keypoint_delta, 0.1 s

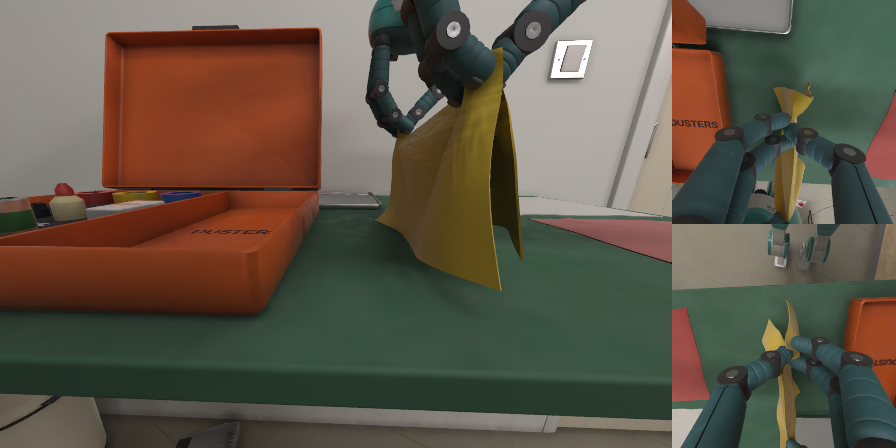R 89 -54 144, 0 100 0, -100 0 3, 0, tips 0 1 143, 12 15 143, -12 12 147. L 84 -53 318, -1 100 0, 100 1 -3, 0, tips 0 8 142, 12 -1 144, -12 8 143. Base. Head 12 14. Camera 981, 0 25 97, 100 0 0

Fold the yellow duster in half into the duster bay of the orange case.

R489494502500501501500501501t500520486i500493497m500478490 L489496503499499500499499500t500484491i500512494m500512492 B500500500
